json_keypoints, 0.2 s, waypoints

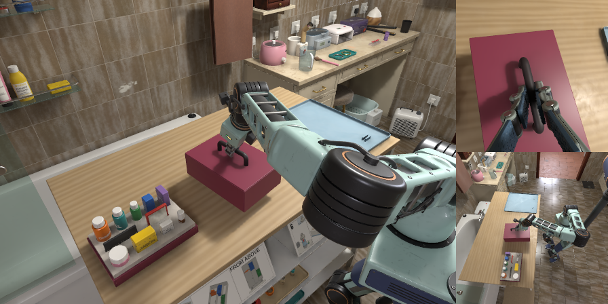R 521 -19 168, 39 -36 -85, -20 -93 30, 12. Base. Camera 126 610 706, 44 -67 -60, -85 -53 -3
{"arm": {"points": [473.6, 23.7, 269.3, 523.9, -4.0, 162.6, 517.3, -34.3, 172.4]}, "base": [0.0, 0.0, 0.000]}

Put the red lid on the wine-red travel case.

{"arm": {"points": [475.6, 34.5, 301.3, 529.0, 11.3, 195.5, 527.2, -14.2, 203.5]}, "base": [-0.1, 0.0, 0.000]}
